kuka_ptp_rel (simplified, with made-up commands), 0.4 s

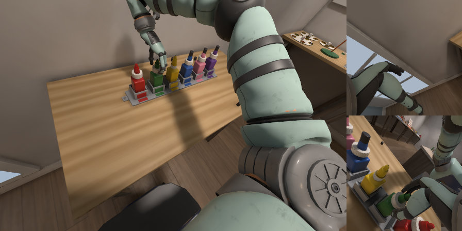R joints 124 52 -111 62 -108 150 -42, 566 -251 119, 0 1 -100, -99 -15 0, 47, tips 13 10 105, 18 69 105, 3 69 106. L joints 120 115 -64 120 132 -112 88, 442 388 285, 0 0 -100, -95 -30 0, 81, tips 13 10 103, 18 -89 104, 3 -90 105. Torso joints 118. Base. Camera 218 -45 406, 38 -41 -83, -53 -83 17

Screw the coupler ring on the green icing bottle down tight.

R: PTP_REL {A1 7.89, A2 1.04, A3 -4.89, A4 18.33, A5 -7.92, A6 -14.96, A7 -22.81}
R: GRIP(46.9)
L: PTP_REL {A1 0.01, A2 -0.07, A3 0.01, A4 -0.09, A5 0.01, A6 -0.05, A7 0.00}
